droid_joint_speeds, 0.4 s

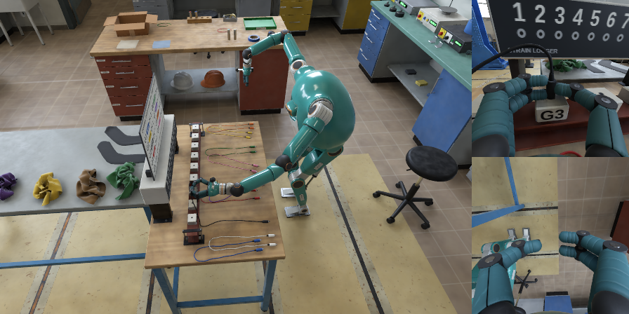R joints 85 111 -72 115 102 -74 116, 395 -446 122, 1 0 -100, 0 -100 0, 24, tips 0 -21 129, 12 20 130, -12 20 130. L joints 57 40 24 42 105 -35 2, 767 523 129, 99 -14 0, -14 -99 -2, 7, tips 0 13 128, 12 -11 129, -12 -11 129. Torso joints 416. Base. Camera 592 1505 1300, -4 -71 -70, -100 7 -1

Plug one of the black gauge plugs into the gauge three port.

[0.00, 0.00, 0.00, 0.00, 0.00, 0.00, 0.00, 0.81, 0.000, 0.000, 0.000, 0.000, 0.000, 0.000, 0.000, 0.000, 0.000, 0.00, -0.02, 0.04, -0.02, 0.00, -0.01, -0.21, 1.00, 0.000, 0.000, 0.000, 0.000, 0.000, 0.000, 0.000, 0.000, 0.000, 0.000, 0.000, 0.000, 0.000]
